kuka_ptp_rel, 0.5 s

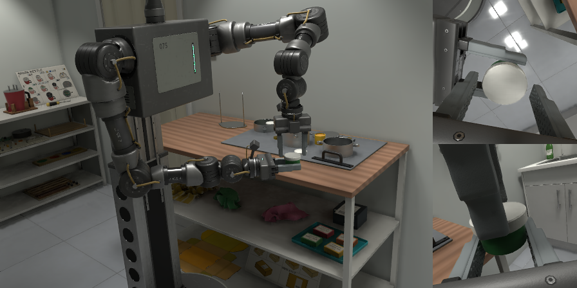R joints -1 -5 -46 92 9 -4 -5, 475 137 932, 80 61 0, 61 -80 0, 45. L joints 98 17 -115 109 -67 0 128, 468 131 973, 0 0 -100, 80 61 0, 64. Torso joints 826. Base. Camera 1043 -1014 1438, -58 75 -32, 80 59 -7

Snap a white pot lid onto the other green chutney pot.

R: GRIP(39.4)
L: PTP_REL {A1 0.00, A2 0.05, A3 0.07, A4 0.03, A5 -0.07, A6 0.01, A7 -0.01}
